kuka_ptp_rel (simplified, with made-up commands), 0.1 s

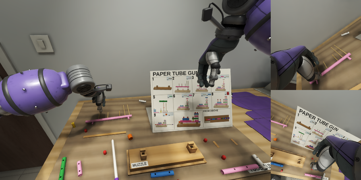R joints 131 34 -66 75 85 -115 40, 540 -186 296, -50 0 -86, 86 0 -50, 26, tips 15 26 124, 24 66 125, 6 67 125, -10 41 66. L joints 112 55 -77 110 53 -83 69, 574 229 122, 0 0 -100, -97 -25 0, 25, tips 15 -27 124, 24 -66 125, 6 -67 125, -10 -40 66. Torso joints 370. Base. Head 7 30. Camera 194 12 454, 86 11 -50, 13 -99 0

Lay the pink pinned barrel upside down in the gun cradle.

R: PTP_REL {A1 0.01, A2 0.02, A3 0.02, A4 0.06, A5 0.02, A6 -0.02, A7 0.04}
R: GRIP(26.3)
L: PTP_REL {A1 -1.83, A2 -0.18, A3 -0.41, A4 -1.41, A5 -1.59, A6 1.70, A7 0.47}
L: GRIP(27.0)
